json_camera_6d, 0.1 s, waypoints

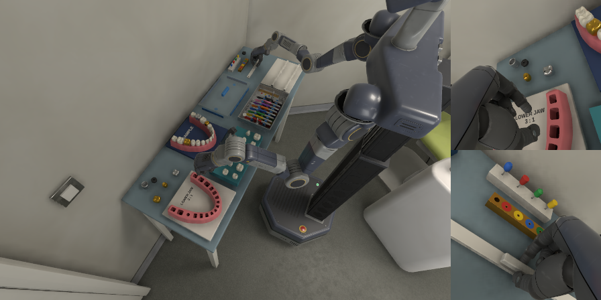R 198 -560 1548, 0 54 84, -90 -37 24, 2, tips 15 35 125, 16 60 125, 6 44 74, -10 40 66, -22 39 59. L -76 77 960, 0 54 84, 98 18 -12, 8, tips 15 -31 124, 15 -63 125, 6 -44 75, -10 -40 66, -21 -39 60. Base. Camera 1025, 0 -54 -84
{"right": {"position": [0.198, -0.560, 1.548], "rotation": [-0.442, 0.757, -0.481, -0.897, -0.374, 0.237], "gripper": 0.002, "thumb": [0.015, 0.035, 0.125], "index": [0.016, 0.060, 0.125], "middle": [0.006, 0.044, 0.074], "ring": [-0.010, 0.040, 0.066], "little": [-0.022, 0.039, 0.059]}, "left": {"position": [-0.076, 0.077, 0.960], "rotation": [0.214, -0.822, 0.527, 0.977, 0.180, -0.116], "gripper": 0.008, "thumb": [0.015, -0.031, 0.124], "index": [0.015, -0.063, 0.125], "middle": [0.006, -0.044, 0.075], "ring": [-0.010, -0.040, 0.066], "little": [-0.021, -0.039, 0.060]}, "base": [0.000, 0.000, 0.000]}

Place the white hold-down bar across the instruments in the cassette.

{"right": {"position": [0.197, -0.560, 1.547], "rotation": [-0.454, 0.752, -0.477, -0.891, -0.382, 0.246], "gripper": 0.001, "thumb": [0.015, 0.034, 0.124], "index": [0.016, 0.059, 0.125], "middle": [0.006, 0.043, 0.075], "ring": [-0.010, 0.040, 0.067], "little": [-0.021, 0.039, 0.059]}, "left": {"position": [-0.076, 0.077, 0.960], "rotation": [0.225, -0.822, 0.522, 0.974, 0.191, -0.119], "gripper": 0.008, "thumb": [0.015, -0.030, 0.125], "index": [0.015, -0.064, 0.126], "middle": [0.006, -0.044, 0.075], "ring": [-0.010, -0.040, 0.066], "little": [-0.021, -0.039, 0.060]}, "base": [0.000, -0.001, 0.000]}
